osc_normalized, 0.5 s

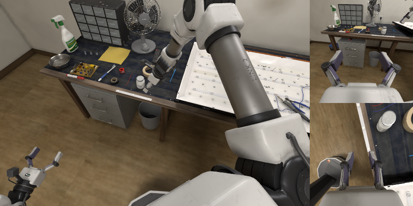R 648 -256 150, 32 28 -90, 54 -84 -7, 42. L 532 270 115, 80 -60 -7, -60 -80 -1, 96. Camera 123 -32 766, 54 -27 -80, -45 -89 0

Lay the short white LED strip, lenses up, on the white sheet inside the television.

[0.482, 0.303, -0.371, 0.014, -0.129, 0.229, 0.24, 0.000, 0.000, 0.000, 0.000, 0.000, 0.000, -1.00]
